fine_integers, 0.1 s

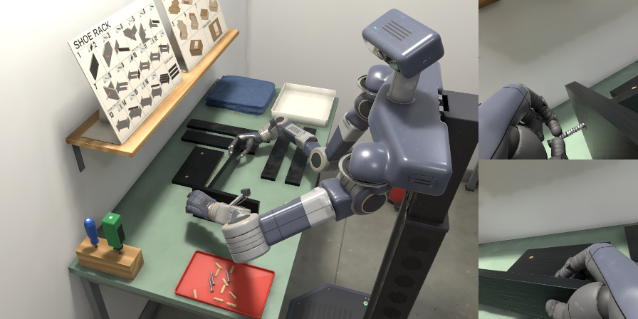R 560 -269 50, 17 83 -54, 97 -6 23, 9, tips 15 38 123, 20 64 125, 1 61 125, -12 59 121, -28 59 110. L 589 77 84, 47 -35 -81, -83 14 -54, 0, tips 16 -37 106, 19 -53 108, 6 -45 63, -10 -43 55, -22 -42 51. Base. Camera 131 1002 1093, 24 -75 -62, -95 -31 0
55967,-26910,4999,-16327,-17410,-11216,889,1460,3818,12344,1964,6353,12519,117,6061,12475,-1238,5890,12053,-2786,5904,10956,58906,7702,8409,-17504,22387,-8822,0,1649,-3691,10603,1907,-5279,10772,642,-4482,6279,-987,-4336,5541,-2240,-4232,5106,0,0,0

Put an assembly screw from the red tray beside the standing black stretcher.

55989,-26913,4806,-16431,-17357,-11173,0,1575,7950,9835,1991,3584,11242,433,4450,11584,-1120,5063,11671,-2774,5886,10952,58814,7651,8336,-17505,22389,-8813,0,1849,-4191,10403,2007,-4679,10372,642,-4582,6179,-1001,-4355,5561,-2152,-4186,5067,1,3,-2
